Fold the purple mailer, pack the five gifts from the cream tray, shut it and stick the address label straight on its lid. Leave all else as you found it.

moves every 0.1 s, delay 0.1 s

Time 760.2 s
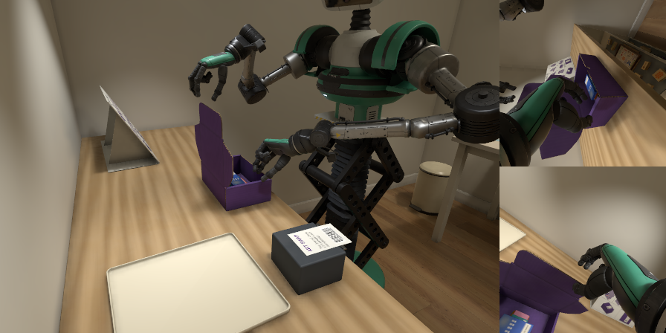C523 R468540473472595487415469458039t515520625i524574626m506575625r491540566l478539560e503550561 L510595453437576485536511407034t515478624i523428625m506429625r490460566l479461560e621538406

hold
hold
hold
hold
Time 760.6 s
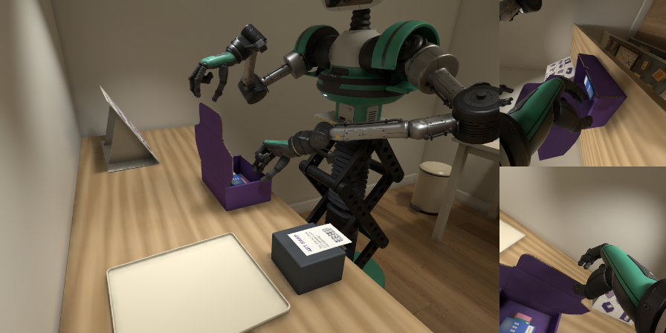C523 R468539473472595487415469458039t515520625i524574626m506575625r491540566l478539560e503550561 L510595454437576484536510407035t515478624i523428625m506428625r490460566l479461560e621538406

L500500498
hold
R500500501
L500499500
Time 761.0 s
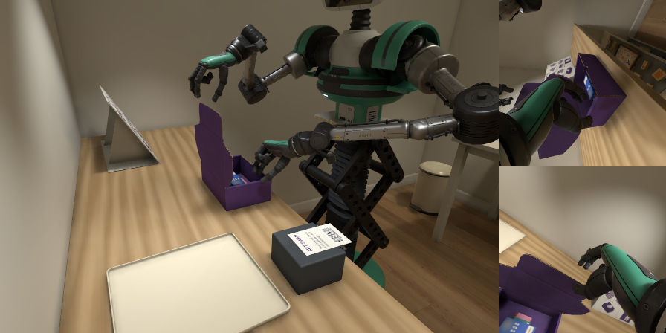C523 R468540473472595487415469458039t515520625i524574626m506575625r491540566l478539560e503550561 L510595453437576484536511407035t515478624i523428625m506428625r490460566l479461560e621538406

hold
hold
hold
Le504510504
Le507518508
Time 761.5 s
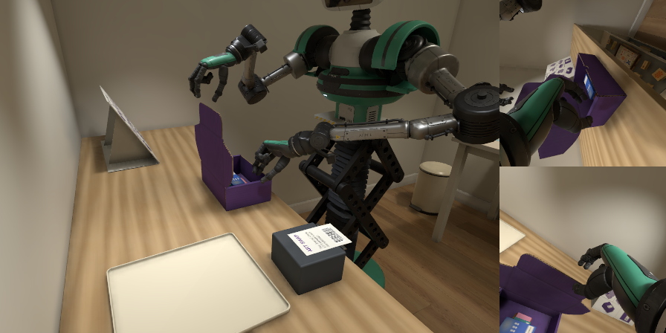C523 R468540473472595486415469458039t515520625i524574626m506575625r491540566l478539560e503550561 L509594453437576484536511407035t515478624i523428625m506428625r490460566l479461560e622540407

Le508521510
Le507521511
Le507523512
L499500500e507524514
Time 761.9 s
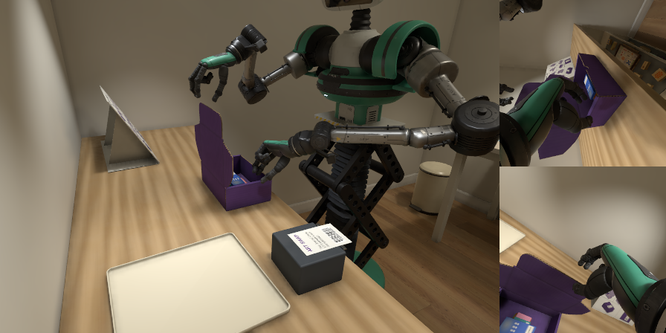C523 R468540473472595486415469458039t515520625i524574626m506575625r491540566l478539560e503550561 L510594453437576485535511407035t515478624i523428625m506428625r490460566l479461560e625549411

Le507527518
Le506528521
Le506530524
Le504531527
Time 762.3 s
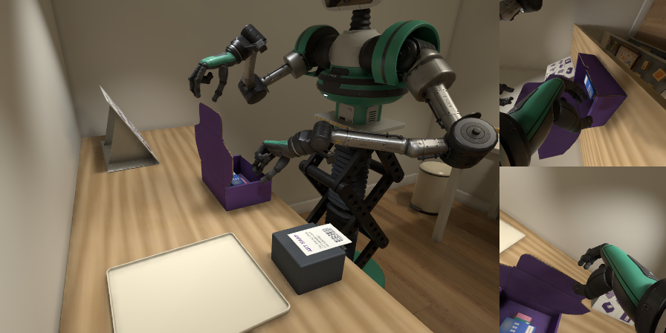C523 R468540473472595486415469458039t515520625i524574626m506575625r491540566l478539560e503550561 L509594453437576485535511407035t515478624i523428625m506428625r490460566l479461560e628561420

Le502531531
Le500530534
L500500501500499500500e499520525
Le499508511
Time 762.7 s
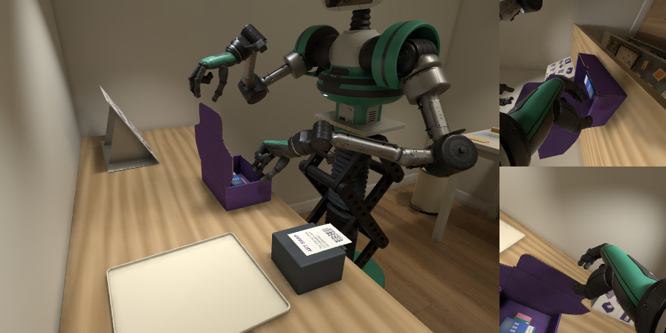C523 R468540473472595486415469458039t515520625i524574626m506575625r491540566l478539560e503550561 L509595453436576485535511407035t515478624i523428625m506428625r490460566l479461560e628572433

hold
hold
R500508500t501504500i500498500m500499500 L500507501
R500515500t501508498i500496499m500497499r500500499l500500499 L499513501499500499500
